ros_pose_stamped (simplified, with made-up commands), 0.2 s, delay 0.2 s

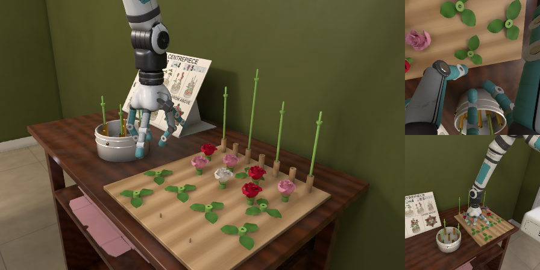R 529 151 111, 0 1 -100, -41 91 1, 38, tips 0 -26 147, 112 -37 129, 16 22 147, -16 22 147, -111 -36 131. Base. Camera 135 -471 418, 63 69 -37, 75 -66 3
pose: {position: {x: 0.5286, y: 0.1507, z: 0.1107}, orientation: {x: 0.212, y: -0.977, z: -0.005, w: 0.001}}
gripper: {position: 0.0377}
thumb: {thumb_x: 0.0000, thumb_y: -0.0263, thumb_z: 0.1472}
index: {index_x: 0.1124, index_y: -0.0367, index_z: 0.1293}
middle: {middle_x: 0.0158, middle_y: 0.0220, middle_z: 0.1469}
ring: {ring_x: -0.0158, ring_y: 0.0221, ring_z: 0.1467}
little: {little_x: -0.1111, little_y: -0.0362, little_z: 0.1308}
base: {forward: 0.0000, left: 0.0000, turn_left: 0.000}

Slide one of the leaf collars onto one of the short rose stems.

pose: {position: {x: 0.5324, y: 0.1195, z: 0.0548}, orientation: {x: 0.259, y: -0.966, z: 0.000, w: 0.000}}
gripper: {position: 0.0378}
index: {index_x: 0.1123, index_y: -0.0369, index_z: 0.1294}
middle: {middle_x: 0.0153, middle_y: 0.0216, middle_z: 0.1470}
ring: {ring_x: -0.0155, ring_y: 0.0220, ring_z: 0.1467}
little: {little_x: -0.1130, little_y: -0.0366, little_z: 0.1289}
